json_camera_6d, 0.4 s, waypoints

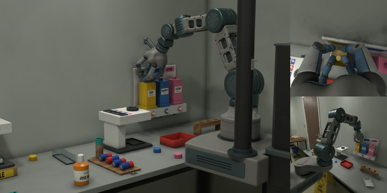R 3 -95 2097, -43 73 53, 90 37 22, 32, tips 0 -25 158, 23 0 157, 0 26 157, -26 0 157. Base. Camera 528, -1 -99 -16
{"arm": {"position": [0.003, -0.095, 2.097], "rotation": [0.032, -0.574, 0.818, 0.901, 0.370, 0.225], "gripper": 0.032, "thumb": [0.000, -0.025, 0.158], "index": [0.023, 0.000, 0.157], "middle": [0.000, 0.026, 0.157], "ring": [-0.026, 0.000, 0.157]}, "base": [0.000, 0.000, 0.000]}

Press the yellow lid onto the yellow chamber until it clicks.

{"arm": {"position": [0.009, -0.101, 2.089], "rotation": [0.033, -0.577, 0.816, 0.901, 0.370, 0.225], "gripper": 0.050, "thumb": [0.000, -0.034, 0.158], "index": [0.037, 0.000, 0.158], "middle": [0.000, 0.034, 0.158], "ring": [-0.034, 0.000, 0.158]}, "base": [0.000, 0.000, 0.000]}
